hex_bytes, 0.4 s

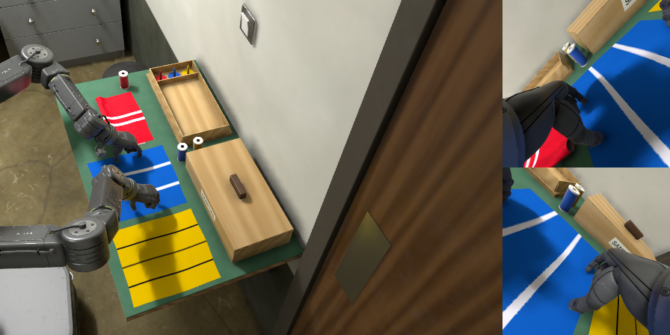R -174 1316 885, 0 100 0, 92 0 40, 39, tips 13 4 105, 12 74 106, 5 36 62, -8 33 55, -18 33 50. L -253 1324 1067, 1 100 0, -91 1 -40, 39, tips 12 -4 104, 13 -74 105, 5 -37 63, -8 -34 55, -18 -33 50. Base. Camera 1335, 9 78 62, 99 -11 0

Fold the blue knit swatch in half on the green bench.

7FA7F781380080080085780080080080080080080080080080080080080080080080480B7FE7FA7FD801843800800800800800800800800800800800800800800800800800800
